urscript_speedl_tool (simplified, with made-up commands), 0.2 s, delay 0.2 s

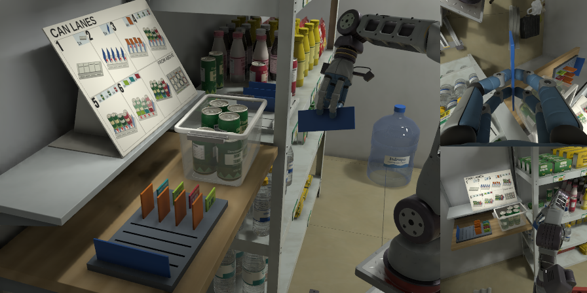R 290 476 1187, -33 83 -45, -40 -55 -73, 0, tips 18 -9 146, 18 5 145, -18 5 145, -18 -9 146. Base. Camera 600, 0 44 90, 100 1 0

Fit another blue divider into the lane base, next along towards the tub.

speedl(in_tool([-0.212, -0.126, -0.058, -0.21, -0.24, -0.04]), a=5)
rq_move(255)
set_thumb([0.000, 0.000, 0.000])
set_index([0.000, 0.000, 0.000])
set_middle([0.000, 0.000, 0.000])
set_ring([0.000, 0.000, 0.000])
set_base([0.000, 0.000, 0.00])
